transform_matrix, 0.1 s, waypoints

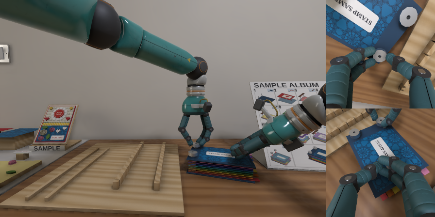R 625 134 64, 14 76 -63, 98 -18 1, 0, tips 0 -5 145, 12 4 146, -12 3 146. L 653 266 66, 0 -1 -100, -75 67 -1, 17, tips 0 18 146, 12 -17 146, -12 -16 147. Base. Head 36 4. Camera 172 53 212, 81 58 -8, 58 -81 0
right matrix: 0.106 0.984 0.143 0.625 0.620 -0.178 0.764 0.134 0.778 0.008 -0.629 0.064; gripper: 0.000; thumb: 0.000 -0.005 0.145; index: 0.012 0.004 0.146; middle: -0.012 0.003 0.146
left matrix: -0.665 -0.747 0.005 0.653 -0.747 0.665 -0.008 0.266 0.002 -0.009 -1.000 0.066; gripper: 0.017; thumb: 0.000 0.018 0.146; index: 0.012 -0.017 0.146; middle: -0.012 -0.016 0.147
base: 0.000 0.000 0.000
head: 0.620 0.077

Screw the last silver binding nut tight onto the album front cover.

right matrix: 0.109 0.984 0.141 0.625 0.623 -0.178 0.762 0.133 0.774 0.005 -0.633 0.061; thumb: 0.000 -0.003 0.145; index: 0.012 0.003 0.146; middle: -0.012 0.004 0.145
left matrix: -0.672 -0.741 0.005 0.654 -0.741 0.672 -0.008 0.266 0.003 -0.009 -1.000 0.066; gripper: 0.000; thumb: 0.000 -0.001 0.138; index: 0.012 -0.004 0.142; middle: -0.012 -0.001 0.142
head: 0.613 0.081
